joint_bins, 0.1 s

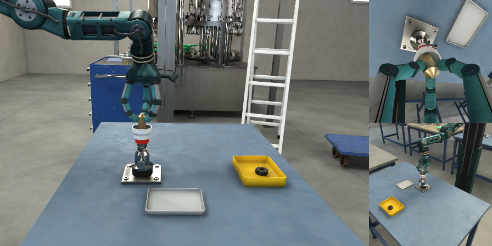R joints 8 59 32 24 -88 95, 654 -76 178, -5 -27 -96, -22 -94 27, 22, tips 0 -19 151, 17 10 151, -16 9 151. Torso joints 807. Base. Camera 646 -929 416, 14 95 -28, 99 -14 3

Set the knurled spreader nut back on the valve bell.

128 126 132 119 142 171 12 128 128 128 128 128 128 128 128 128 128 128 128 128
